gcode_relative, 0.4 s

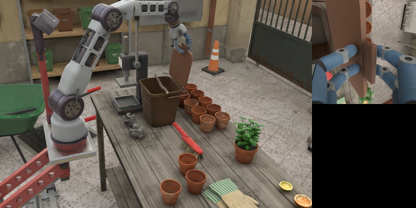R 923 207 435, 42 0 -91, 91 -1 42, 18, tips 19 -18 144, 18 16 144, -18 16 144, -18 -16 144. Base. Camera 122 -1318 1029, 34 81 -49, 93 -37 3

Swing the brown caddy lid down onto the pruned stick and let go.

G91 G1 X-64.9 Y0.5 Z0.6 A0.0 B-5.7 C0.0 S34.1
M100 (thumb) 0.0 -8.5 3.1
M100 (index) 0.0 17.1 6.0
M100 (middle) 0.0 16.5 6.1
M100 (ring) 0.0 -16.2 6.4
